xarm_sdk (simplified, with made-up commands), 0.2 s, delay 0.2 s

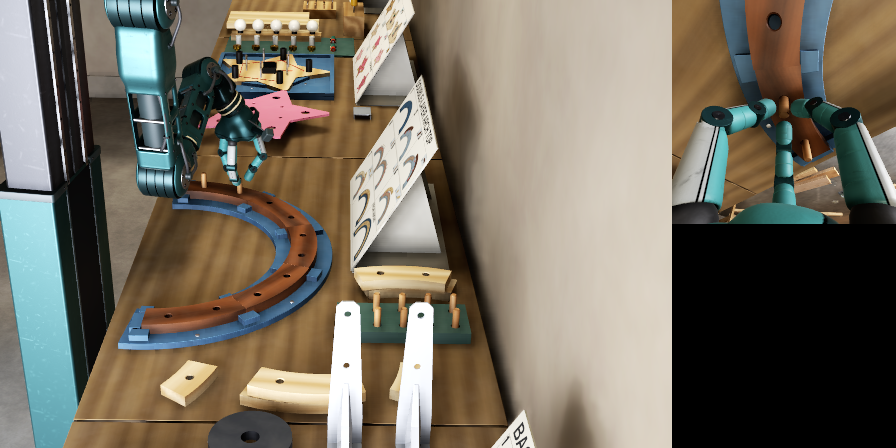R 160 316 921, 0 0 -100, -90 -44 0, 19, tips 0 -19 152, 15 9 153, -15 9 152. Base. Camera 635 -1575 1788, -12 88 -45, 99 15 2
arm.set_servo_cartesian([160.4, 315.9, 920.6, 179.9, 0.0, -63.7])
arm.set_gripper_position(108)
arm.move_thumb(0.0, -18.8, 152.2)
arm.move_index(15.0, 8.7, 152.5)
arm.move_middle(-14.8, 8.6, 152.4)
base.move(0.0, 0.0, 0.0)

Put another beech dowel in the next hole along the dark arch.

arm.set_servo_cartesian([204.7, 263.4, 951.1, 180.0, 0.1, -72.0])
arm.set_gripper_position(185)
arm.move_thumb(0.0, -24.2, 152.0)
arm.move_index(21.3, 12.1, 152.3)
arm.move_middle(-21.4, 12.2, 152.1)
base.move(-0.1, 0.0, 0.0)
